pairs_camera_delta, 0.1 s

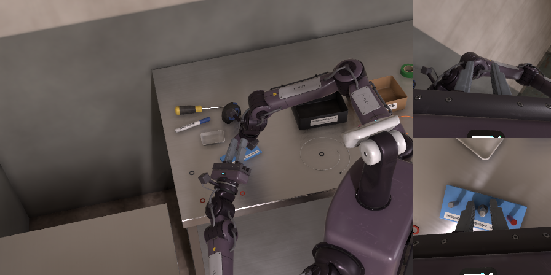R 113 45 2088, -20 47 86, 65 -59 48, 24. L 94 16 1745, 27 -92 29, 70 -2 -72, 28. Camera 1588, -9 -68 -73

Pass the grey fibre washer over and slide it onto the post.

R: position x=+0 y=+0 z=+0 grip=+8 | L: position x=+0 y=+0 z=+0 rotation rx=+0.1 ry=+0.0 rz=+0.0
